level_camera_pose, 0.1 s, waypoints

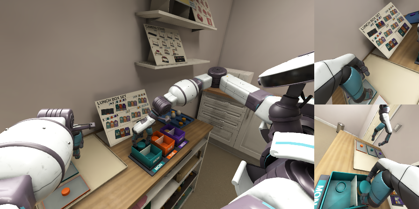R -53 542 650, -1 100 1, -93 0 -35, 26, tips 21 26 153, 22 91 154, 9 55 81. L -328 472 495, 0 100 0, 41 0 -91, 43, tips 22 -26 153, 34 -90 155, 9 -90 154. Base. Camera 628, 3 41 91, 100 -7 0
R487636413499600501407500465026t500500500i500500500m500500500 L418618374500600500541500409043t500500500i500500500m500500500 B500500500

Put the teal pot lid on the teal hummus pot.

R487638413499600501407500464011t500505499i500496499m500500501 L418618374500600500540500409044t499501500i500500499
